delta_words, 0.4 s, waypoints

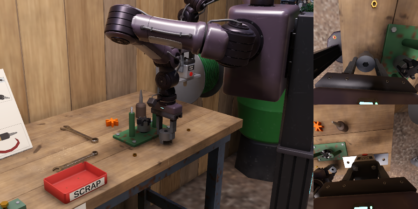R 127 351 1456, 0 100 0, 68 0 73, 56. L 42 539 1207, 0 100 0, -73 0 68, 51. Base. Camera 578, 0 33 94, 100 -1 0

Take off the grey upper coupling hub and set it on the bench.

R right 1 up 3 near 1 tipaway 0 close 10 L down 5 near 1 tipaway 0 close 10 B500500500
